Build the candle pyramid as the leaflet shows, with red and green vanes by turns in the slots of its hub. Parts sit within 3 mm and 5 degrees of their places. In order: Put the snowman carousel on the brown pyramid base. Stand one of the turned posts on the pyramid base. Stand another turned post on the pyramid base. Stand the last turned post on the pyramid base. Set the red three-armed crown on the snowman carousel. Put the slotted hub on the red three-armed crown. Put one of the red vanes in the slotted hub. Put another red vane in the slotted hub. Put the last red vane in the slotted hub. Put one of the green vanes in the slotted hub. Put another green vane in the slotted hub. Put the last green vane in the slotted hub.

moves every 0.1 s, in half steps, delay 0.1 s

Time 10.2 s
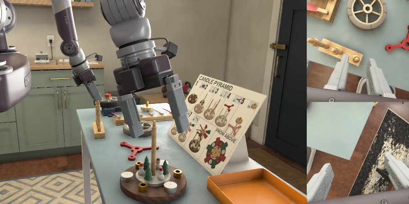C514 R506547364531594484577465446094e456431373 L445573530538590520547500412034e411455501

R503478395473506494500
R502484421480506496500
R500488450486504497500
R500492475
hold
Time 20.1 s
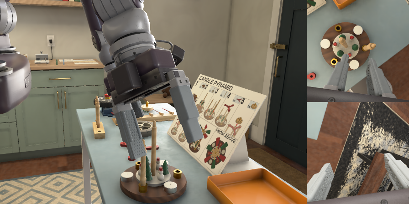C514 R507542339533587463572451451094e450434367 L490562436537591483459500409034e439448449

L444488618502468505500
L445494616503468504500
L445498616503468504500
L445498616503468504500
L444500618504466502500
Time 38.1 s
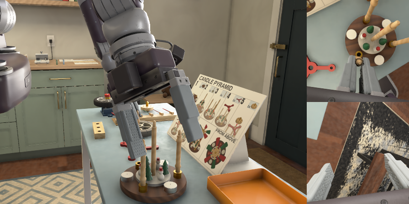C514 R507542339534586463572451451094e450434367 L491570455540591486465501406012e434456462

L505508487499504497500
L500502496
hold
hold
hold
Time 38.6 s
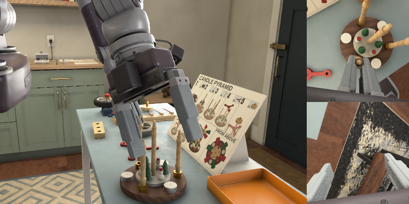C514 R507542339534586463572451451094e450434367 L492572452541590484462501407012e435460460

hold
hold
L496498503
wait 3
L497504501
L496508500
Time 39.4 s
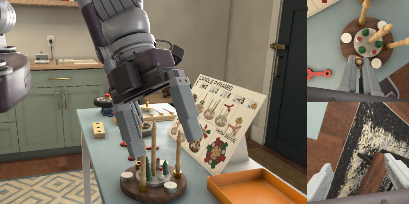C514 R507542339534586463572451451094e451434367 L492572452541590484462501407012e435459461

L496506500
L497504501e507504499
L497504501
L497508501
L497512501
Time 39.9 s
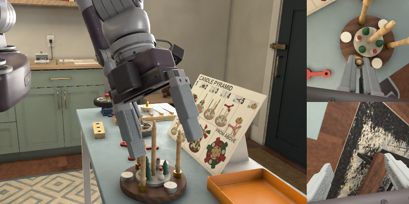C514 R507542339534586463572451451094e451434367 L492575452541590484463501407012e436461461

L496518500
L497518501
L497514501
hold
hold
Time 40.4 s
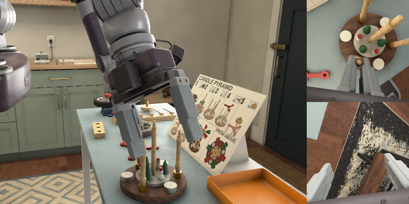C514 R507542339534586463572451451094e451434367 L492579452541590484462501407012e437465461

hold
L497498501500500500518
hold
hold
hold
hold
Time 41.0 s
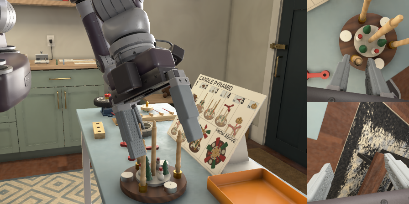C514 R507542339534586463572451451094e451434367 L492579452541590484463501407030e437465461

hold
hold
hold
L497478501
L499456502
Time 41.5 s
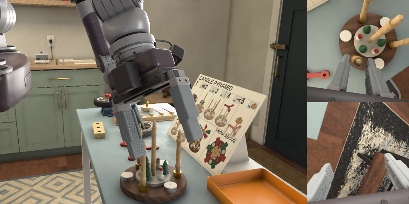C514 R507542339534586463572451451094e451434367 L492579452541590484462501407030e437465461

L501440507500498500500
L503438520499492502506
L507472558500476504500
L511516595500460504500
L514548608500454504500
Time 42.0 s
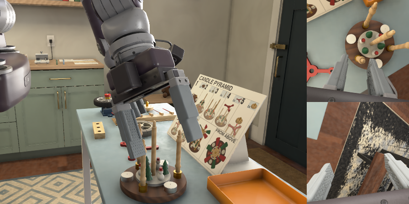C514 R507542339534586463572451451094e451434367 L493567458541590488470500405036e437454463

L512562607501456503500
L510572602502456501500
L509576596503458499500
L510580590504460497500
L509580583503464495500
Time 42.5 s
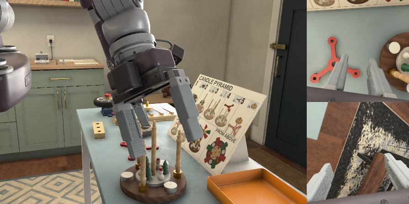C514 R507542339534586463572451451094e451434367 L497585485540592503510499400036e441471475

L505572565502472496500
L503558548502480496500
L502542529504488497500
L499528513504494497500
L499514506
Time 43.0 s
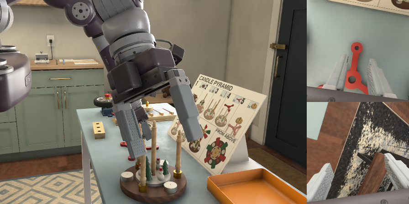C514 R507542339534586463572451451094e450434367 L499603501540591513531500405036e441491480

hold
hold
hold
L500514500
L498530499
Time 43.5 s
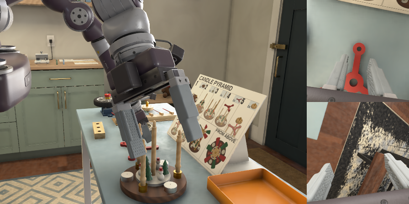C514 R507542339534586463572451451094e451434367 L499605501541590514532500405036e440494480

L498534499
L497528501
L497520501
L497514501
hold
